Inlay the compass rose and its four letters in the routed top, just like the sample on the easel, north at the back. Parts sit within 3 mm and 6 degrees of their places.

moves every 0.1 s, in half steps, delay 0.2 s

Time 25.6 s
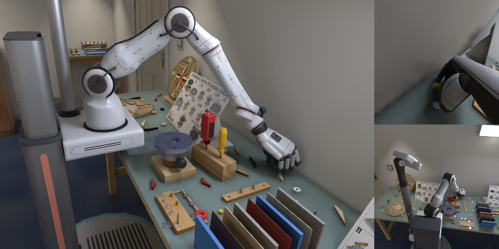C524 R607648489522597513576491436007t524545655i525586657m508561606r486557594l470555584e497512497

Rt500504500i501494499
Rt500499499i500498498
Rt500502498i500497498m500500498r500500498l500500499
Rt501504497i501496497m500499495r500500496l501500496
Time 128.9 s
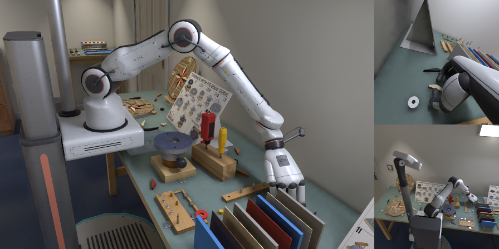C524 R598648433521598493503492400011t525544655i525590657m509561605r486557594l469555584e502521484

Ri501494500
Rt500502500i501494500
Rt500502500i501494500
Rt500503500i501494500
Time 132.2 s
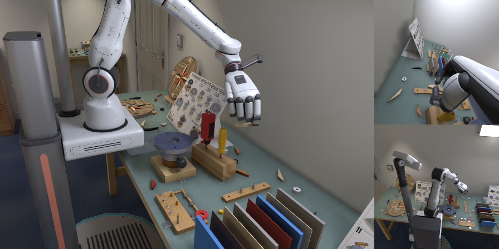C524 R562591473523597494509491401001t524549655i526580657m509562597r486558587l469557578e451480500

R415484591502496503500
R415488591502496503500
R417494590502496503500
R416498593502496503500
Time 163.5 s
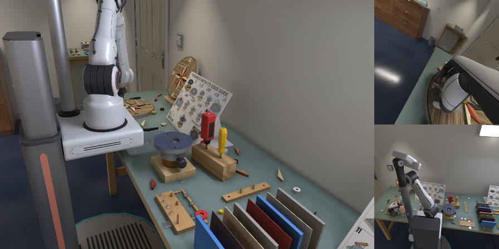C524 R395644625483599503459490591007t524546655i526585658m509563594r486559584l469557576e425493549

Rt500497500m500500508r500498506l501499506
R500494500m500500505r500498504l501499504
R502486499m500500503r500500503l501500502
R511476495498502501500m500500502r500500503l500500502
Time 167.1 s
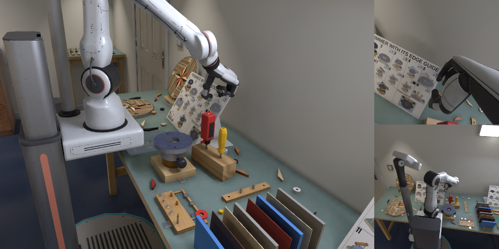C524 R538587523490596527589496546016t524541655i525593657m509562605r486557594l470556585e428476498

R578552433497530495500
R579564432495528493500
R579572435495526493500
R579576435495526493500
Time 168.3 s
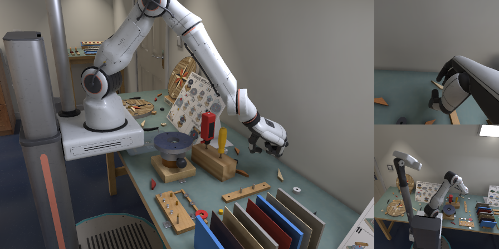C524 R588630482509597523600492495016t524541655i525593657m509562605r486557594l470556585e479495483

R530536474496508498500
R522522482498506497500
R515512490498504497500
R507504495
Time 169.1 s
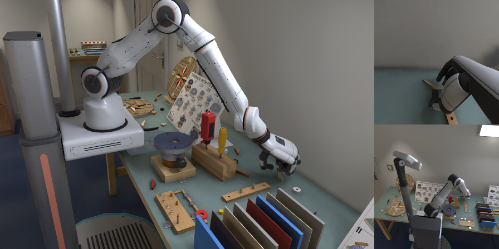C524 R598641474512597520599491486016t524541655i525593657m509562605r486557594l470556585e490506479

hold
R496496501
R494496502
hold
R498498501
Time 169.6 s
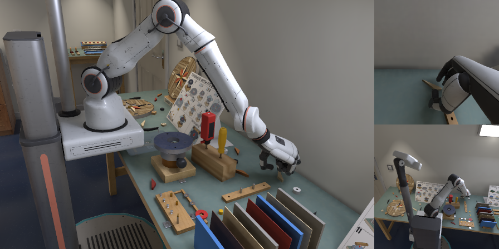C524 R598641474512597520599491486016t524541655i525593657m509562605r486557594l470556585e490506479

hold
hold
R508504497500490500500i499499499
R516512491500480500500t501503499i500497499m500500498r500500498l500500498
R516516491500478500500t500502500m500500501r500500501l500499500
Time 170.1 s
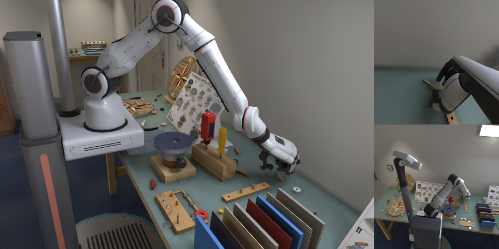C524 R597641474512597520599491486016t524541655i525593657m509562605r486557594l470556585e490506479

R510514493500482500500t500501500i500499500m500500501r500501500l501500500
R505514497t500502499i500498499m500500497r500501497l501501498
R499516498t500499500i499500500m500501500r499500500l500500501
R498512501t500501499i500498499m500500499r500500499l500500499
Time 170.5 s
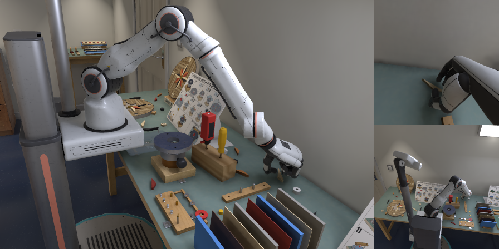C524 R601644473508597521600491501013t524542655i525591656m509561605r486557594l470555584e494512476

R498508501500500500500t500500501i500500501m500500502r500500502l500500502
R498502501t500501500i500499500m500500501r501500500l501500500
Rt500502500i500498500m500500496r500500496l501501497
Rt500501500i500499500m500500501r500500501l500500501
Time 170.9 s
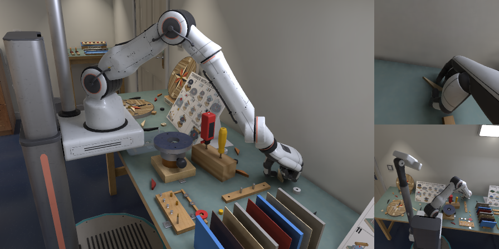C524 R601648472508597521600491502011t524543654i525590656m509561604r486557593l470556584e495514475

Rt500500501
Rt500501500i500498500
Rt500504500i501495500
Rt500505500
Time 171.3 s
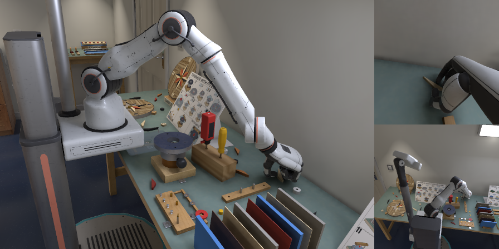C524 R601648472508597521600491502010t524544655i525589656m509561604r486557593l470556584e495514475

Ri500495500
Rt500503500i500495500
Rt500503500i500495500
Rt500503500i501495500
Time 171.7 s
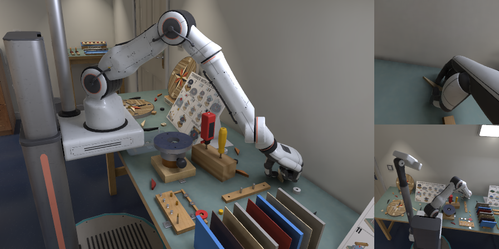C524 R601648472508597521600491502003t524549655i526584656m509561605r486557594l469556585e495514475

Rt500499500i500499500
Rt500501498i500498498m500501498r500500498l501500498
Rm500500496r500500496l501500496
Rt500503499i500497499m500500495r500500496
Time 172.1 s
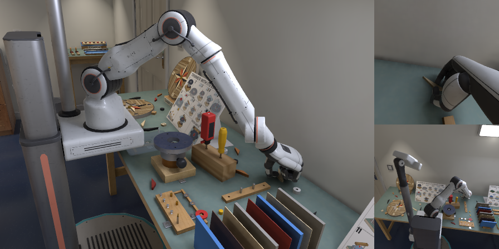C524 R601648472508597521600491502000t524550655i526581657m509561605r486557594l469556585e495514475

Rm500500495r500500496l500500496
Rr500501496l500501497
Rm500500497
hold
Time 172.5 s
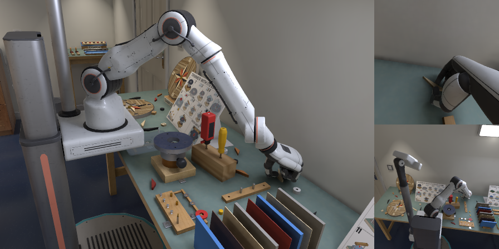C524 R601648473508597521600491502000t524549655i526581657m509562600r486557590l470556581e495514475

hold
R497490500
R496482501
R487472509500498500500
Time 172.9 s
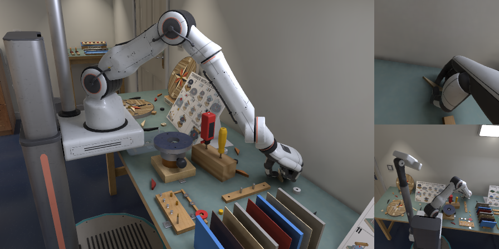C524 R601648472508597521600491502000t524550655i526581657m509562597r486558587l470557579e495514475

R475464520501496502500
R463454528502494503500
R454444535505494507500
R444432542504492509500
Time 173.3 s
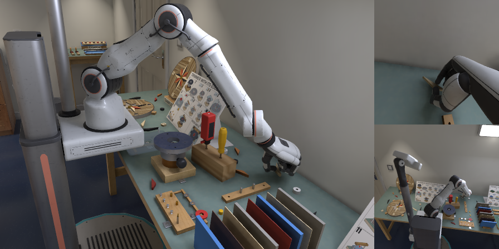C524 R598641475507597522600492503000t524550655i526581657m509562597r486558587l470557579e492510476

R437424546504490509500
R431416548504490509500
R430410549504490512500
R428408550502490513500
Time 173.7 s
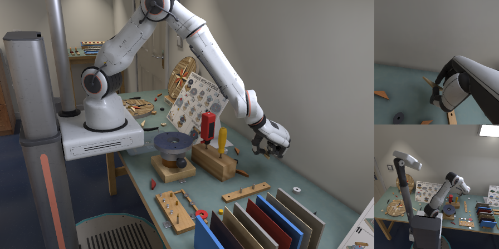C524 R585627484501597524600496509000t524550655i526581657m509562597r486558587l470557579e482498481

R430410549501488512500
R430408549501488512500
R430410549499490513500
R430414557498490511500
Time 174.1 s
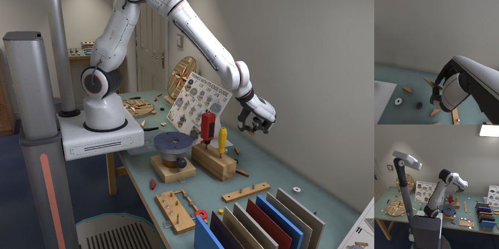C524 R570607495494597524599503516000t524550655i526581657m509562597r486558587l470557579e464486488

R430420564499490508500
R432434570499490508500
R434446576497490507500
R437460581496490505500
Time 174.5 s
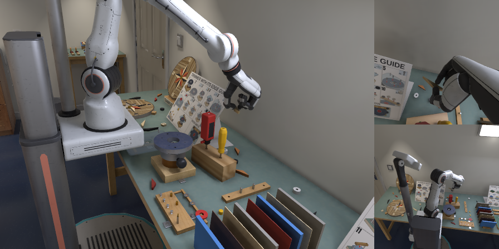C524 R555590507487597522597508522000t524550655i526581657m509562597r486558587l470557579e444478495

R438472582498490504500
R439484584498492504500
R438492585498492504500
R434498588497492502500
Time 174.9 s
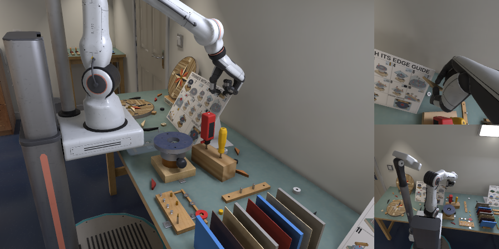C524 R541583524484597518595511528000t524550655i526581657m509562597r486558587l470557579e428476498

R429502591496492501500
R424508594497492500500
R422514594497490500500
R421520592497490500500
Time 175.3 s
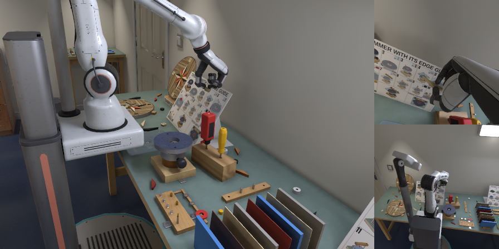C524 R526583544483598513594512532000t524550655i526581657m509562597r486558587l470557579e417477496

R421526592499492498500
R417530590502492499500
R415532589502492499500
R415534589503492500500
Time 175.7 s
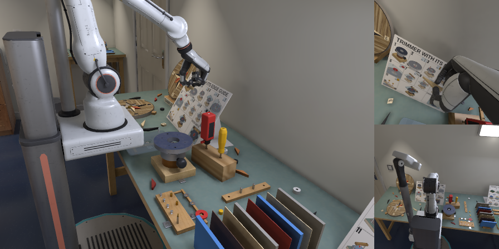C524 R509588563484598509592512538000t524550655i526581657m509562597r486558587l470557579e412478490

R417538587503492500500
R416538586503492500500
R415538584503494500500
R413540585504494499500
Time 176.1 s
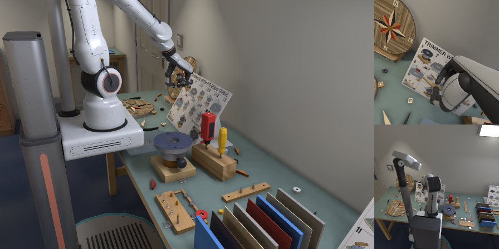C524 R491595582485599507590510543000t524550655i526581657m509562597r486558587l470557579e417477487

R414544582506494501500
R413546578506494501500
R412548576506496501500
R412550574507496500500
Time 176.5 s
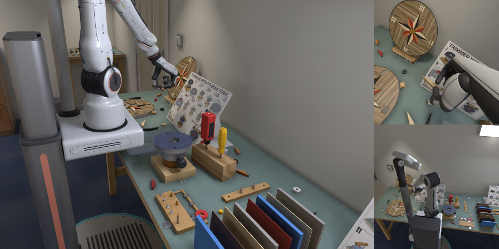C524 R472604600486599508588509547000t524550655i526581657m509562597r486558587l470557579e425476496

R413552571507496500500
R413552568507498500500
R412556569509498499500
R412556569510496498500
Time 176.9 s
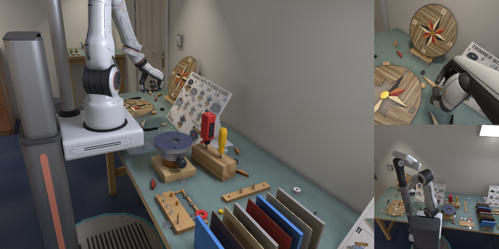C524 R453615616487599511587506549000t524550655i526581657m509562597r486558587l470557579e428478512

R414556565510496498500
R415554564508498497500
R420552561508498497500
R430546554508496494500
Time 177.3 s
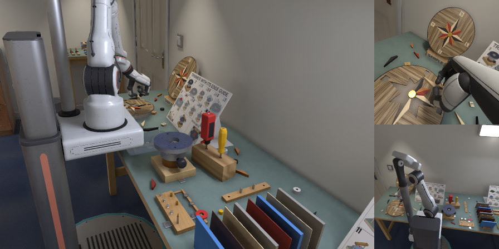C524 R434627631490598516586501551000t524550655i526581657m509562597r486558587l470557579e423483532

R441538544508496494500
R450530537507496495500
R462524529505496497500
R477518519503498498500
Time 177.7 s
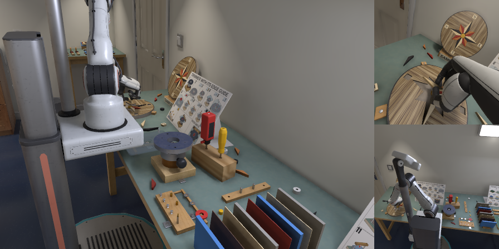C524 R420637642494598520585495553000t524550655i526581657m509562597r486558587l470557579e414492547

R488510511503498498500
R493504505
hold
hold
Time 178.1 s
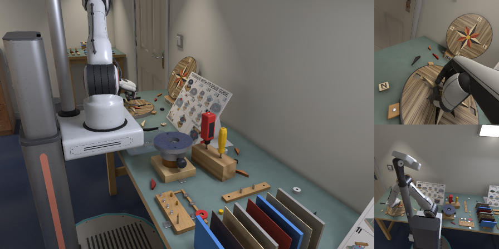C524 R415640646496597522583491554000t524550655i526581657m509562597r486558587l470557579e410497553

hold
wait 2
R505498497
hold
hold
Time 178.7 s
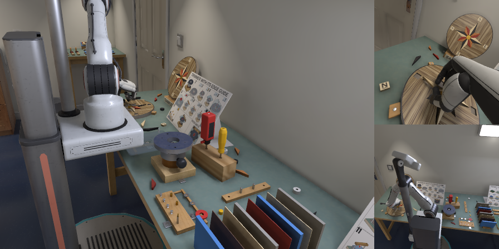C524 R415640646496597522583491554000t524550655i526581657m509562597r486558587l470557579e410497553

hold
R500502497
R499504498500502497500
R498506501
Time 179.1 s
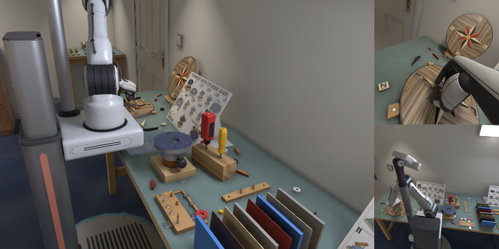C524 R415640646495597522583491554000t524550655i526581657m509562597r486558587l470557579e410497553

R498506501
R502506499
R505504497
R505502497
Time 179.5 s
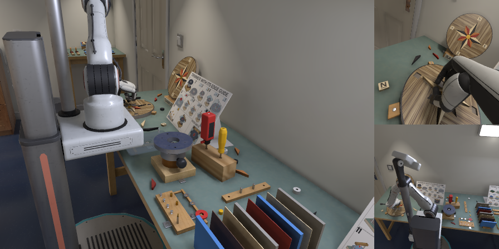C524 R415642646497597522584490554000t524550655i526581657m509562597r486558587l470557579e409498554

R502504496
R502506496
R502506499
R500504500
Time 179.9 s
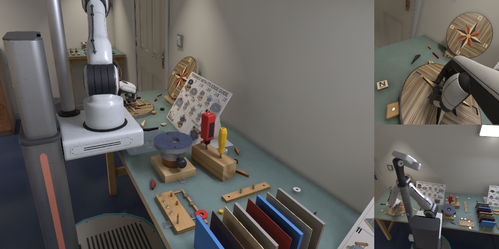C524 R415643646497597522584490554000t524550655i526580657m509562597r486558587l470557579e409499554

R500504500
hold
hold
R499500498
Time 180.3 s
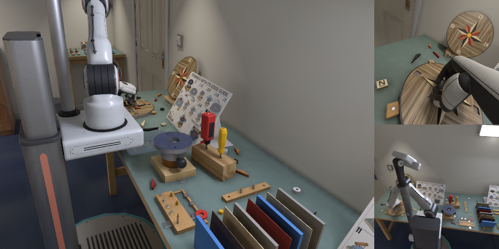C524 R415644646497597522584490554000t524550655i526580657m509562597r486558587l470557579e409500555

hold
hold
R502498499
hold
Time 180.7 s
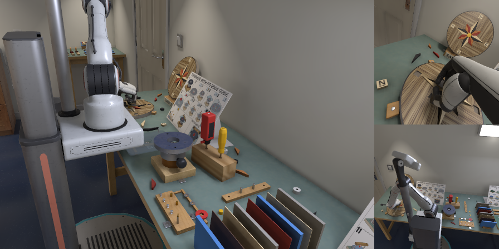C524 R415645646497597522584490554000t524550655i526581657m509562597r486558587l470557579e409500556

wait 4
Rt501501500i501498499
Rt500501500i500499500
Rt500499500i500501500
Rt500498500i500502500
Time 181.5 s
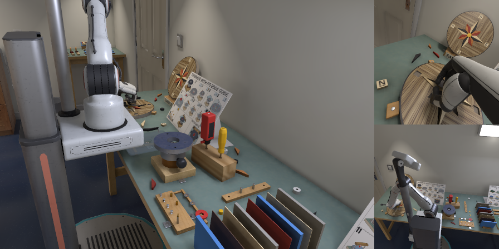C524 R415644646497597522584490554000t524550655i526581657m509562597r486558587l470557579e409500556

Rt500497500i500503500
Rt500493500i499509500m500500503r500500503l500500502
R500494497t500492500i498510500m500499505l500499503
R499488498i499507499m500500507r500500503l501498504
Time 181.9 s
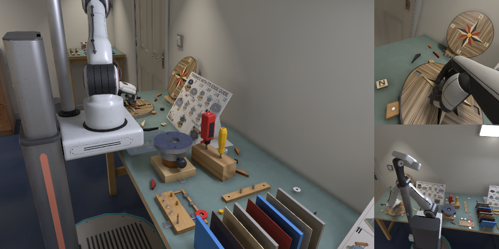C524 R415644646497597522584490554003t524548655i526583657m509562597r486558587l470557579e409500556

R496482501500502500500r499500503l501499503
R489478508500506500500r499500503l500500503
R474484518499514498500m499500502
R457492530497524500500t500501500r500499502
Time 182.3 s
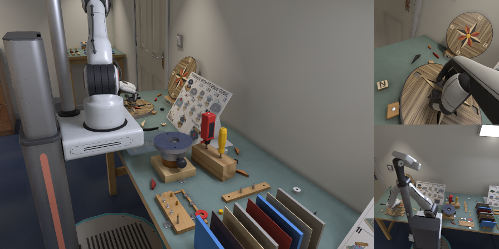C524 R415642646497597523584490553015t524540655i525592656m509561604r486558591l470555583e409499554

R442498539497532500500l501500500
R432498545496536498500
R430500547494536499500
R431500548496536501500
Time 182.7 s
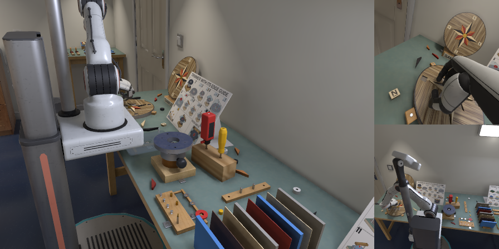C524 R407640652501598522592491538015t524541655i525592656m508561605r486557594l469555585e403504558

R434500546498534501500
R441500541498530501500
R452500533498526501500
R462502529498522501500
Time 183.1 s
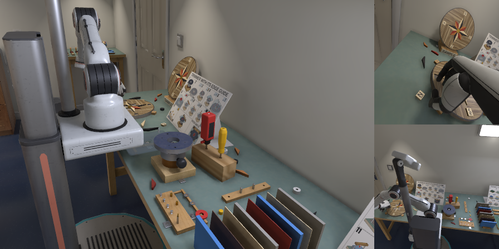C524 R391640662507598517599491512015t524541655i525592656m508561605r486557594l470555585e392521567

R473504521498516501500
R481506515501510502500
R488508511501506502500
R495508506
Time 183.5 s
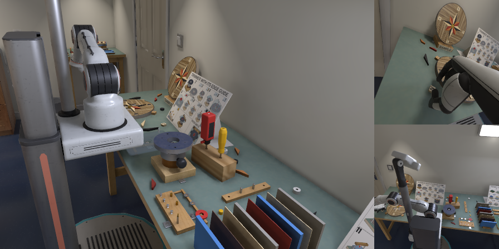C524 R382641668509599513599491495015t524541655i525592656m508561605r486557594l470555585e387538573

R500506503
hold
hold
hold
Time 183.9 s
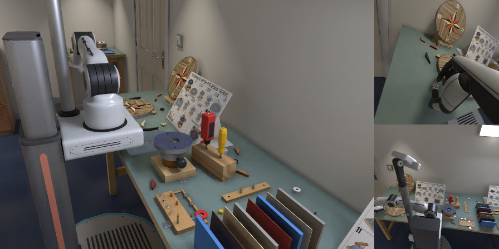C524 R380643670509599513599492492015t524541655i525592656m508561605r486557594l470555585e386544574

hold
R513506491500502500500
R523514484500504500500
R521518488
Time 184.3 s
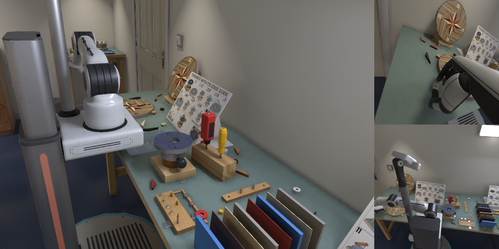C524 R380643670509599513599492492015t524541655i525592656m508561605r486557594l470555585e386544574

R510516493
R502512496
R500508497
R502504499
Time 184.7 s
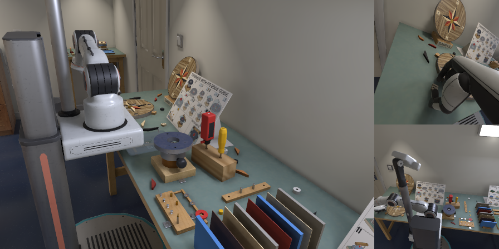C524 R383647668509599513599492490015t524541655i525592656m508561605r486557594l470555585e387542575

hold
hold
hold
Rt500505499i500495500
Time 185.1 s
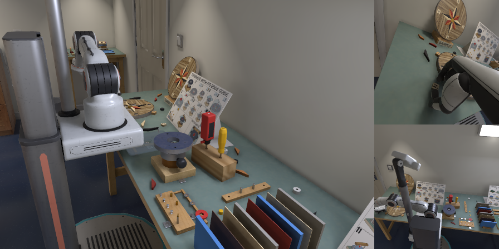C524 R384648668509599513599492490015t524541655i525592656m508561605r486557594l470555585e387543575

hold
Rt500504500i500495500
Ri500495500m500501500
Rt500502500i501495500
Rt500502500i501495500
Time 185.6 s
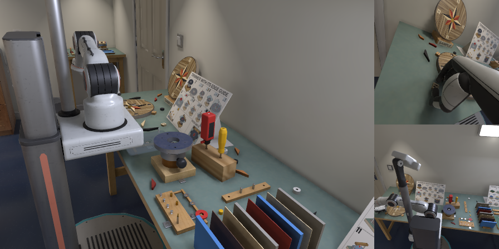C524 R383648668509599513599492490008t524546655i525588657m508561605r486557594l470555585e387543575

Rt500503500i501494500
Rt500499500i500499499
Rt500502498i500497497m500500498r500501498l500500498
Rm500500495r500500496l501500496
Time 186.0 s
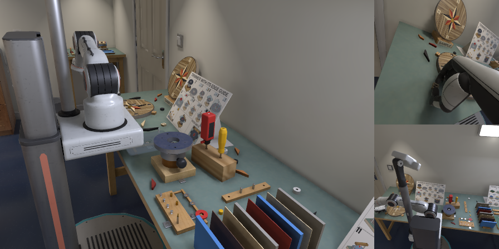C524 R383648668509599513599492490005t524547655i526584658m509562605r486557594l470555585e387543575

Rt500504499i500496499r500500496
Rt501504499m500500495r500500496l501501496
Rm500500496r500500496l500501497
Rm500500496r500501496l500501497
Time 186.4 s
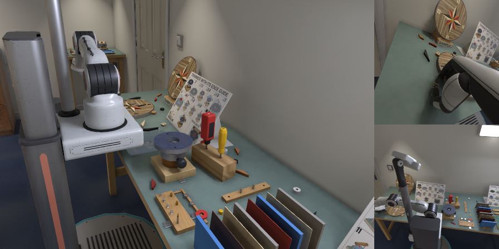C524 R383648668509599513599492490005t524546655i525584657m509562600r486557590l470556581e387543575

Rm500501497r500501497l500501497
R500494497
R500488497m500500498r500502498
R506478498503502500500
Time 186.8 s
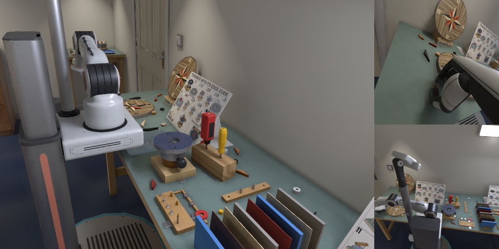C524 R383648668509599513599492490006t524546655i525583657m509563595r486558585l469557577e387543575

R514468495503506500500
R529460492501512502500
R548464486501522502500
R571474482504530502500
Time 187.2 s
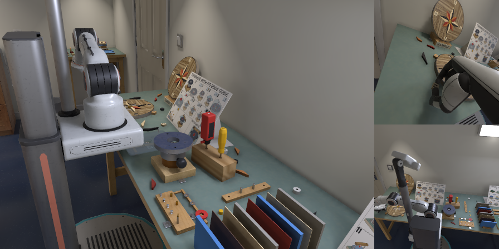C524 R385643667509599514599492487005t525546655i525583657m509562594r486559584l470557576e388540574

R584486478504536502500
R596492474504542502500
R603496472504546502500
R605498473506548501500
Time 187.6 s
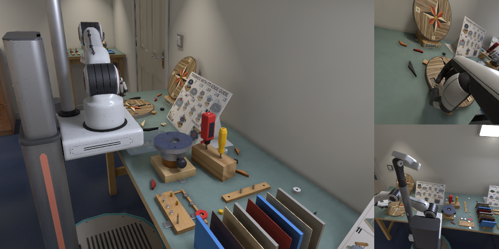C524 R401639664511598514593495465005t525546655i525583657m509562594r486559584l470557576e395533575

R603500472506546501500
R600500472506546501500
R600498472504544499500
R590498476504540499500
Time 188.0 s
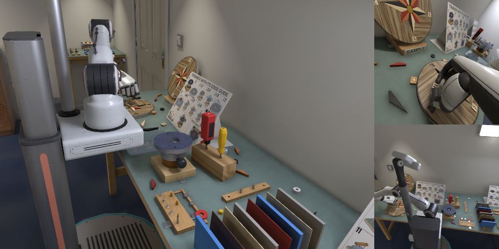C524 R423639658514598515575499434005t525546655i525583657m509562594r486559584l470557576e406530577

R577500478504534499500
R563502482503530498500
R548506486502522499500
R535510490502516499500
